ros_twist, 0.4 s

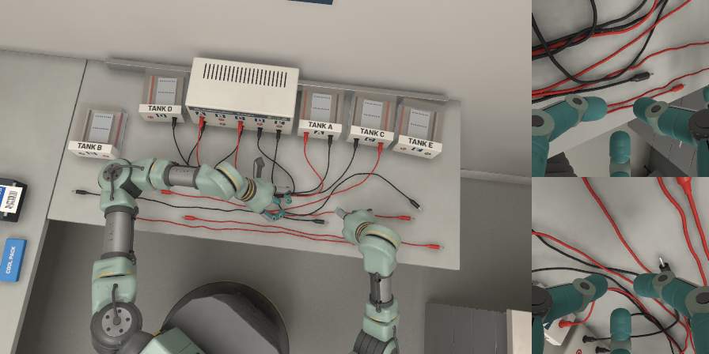R 606 -21 106, 24 34 -91, -91 41 -9, 25, tips 0 -20 147, 18 10 147, -18 11 147. L 512 145 106, 32 -52 -79, 82 -27 51, 25, tips 0 20 147, 18 -10 146, -18 -11 147. Base. Camera 322 40 1242, 19 16 -97, 65 -76 0

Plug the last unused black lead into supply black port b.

right_twist: {linear: {x: 0.000, y: 0.000, z: 0.000}, angular: {x: 0.00, y: 0.00, z: 0.00}}
right_gripper: {position: 0.026}
right_thumb: {thumb_x: 0.000, thumb_y: 0.000, thumb_z: 0.000}
right_index: {index_x: 0.000, index_y: 0.000, index_z: 0.000}
right_middle: {middle_x: 0.000, middle_y: 0.000, middle_z: 0.000}
left_twist: {linear: {x: 0.000, y: 0.000, z: 0.000}, angular: {x: 0.00, y: 0.00, z: 0.00}}
left_gripper: {position: 0.025}
left_thumb: {thumb_x: 0.000, thumb_y: 0.000, thumb_z: 0.000}
left_index: {index_x: 0.000, index_y: 0.000, index_z: 0.000}
left_middle: {middle_x: 0.000, middle_y: 0.000, middle_z: 0.000}
cmd_vel: {linear: {x: -0.023, y: 0.043}, angular: {z: -0.231}}
